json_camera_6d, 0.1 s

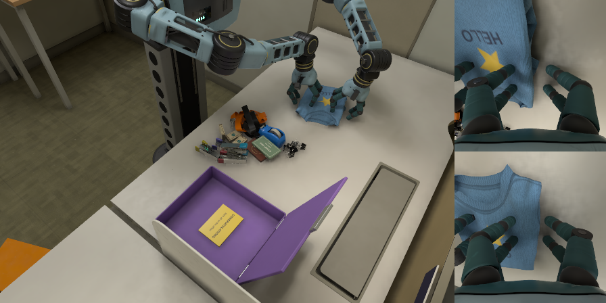R 284 -192 1190, 17 69 70, -89 -19 41, 43, tips 19 -30 131, 19 30 131, -19 30 131, -19 -29 131. L 410 -149 1153, -17 57 81, 89 43 -12, 46, tips 19 31 131, 19 -31 131, -19 -30 131, -19 31 131. Base. Camera 1563, 0 -64 -77
{"right": {"position": [0.284, -0.192, 1.190], "rotation": [-0.415, 0.700, -0.581, -0.893, -0.191, 0.408], "gripper": 0.043, "thumb": [0.019, -0.030, 0.131], "index": [0.019, 0.030, 0.131], "middle": [-0.019, 0.030, 0.131], "ring": [-0.019, -0.029, 0.131]}, "left": {"position": [0.410, -0.149, 1.153], "rotation": [0.417, -0.701, 0.579, 0.894, 0.433, -0.120], "gripper": 0.046, "thumb": [0.019, 0.031, 0.131], "index": [0.019, -0.031, 0.131], "middle": [-0.019, -0.030, 0.131], "ring": [-0.019, 0.031, 0.131]}, "base": [0.000, 0.000, 0.000]}

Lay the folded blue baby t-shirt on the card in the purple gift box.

{"right": {"position": [0.285, -0.192, 1.190], "rotation": [-0.415, 0.700, -0.581, -0.893, -0.191, 0.408], "gripper": 0.044, "thumb": [0.019, -0.029, 0.131], "index": [0.019, 0.030, 0.131], "middle": [-0.019, 0.030, 0.131], "ring": [-0.019, -0.030, 0.131]}, "left": {"position": [0.410, -0.148, 1.154], "rotation": [0.417, -0.700, 0.579, 0.894, 0.432, -0.121], "gripper": 0.046, "thumb": [0.019, 0.031, 0.131], "index": [0.019, -0.032, 0.131], "middle": [-0.019, -0.031, 0.131], "ring": [-0.019, 0.031, 0.131]}, "base": [0.000, 0.000, 0.000]}
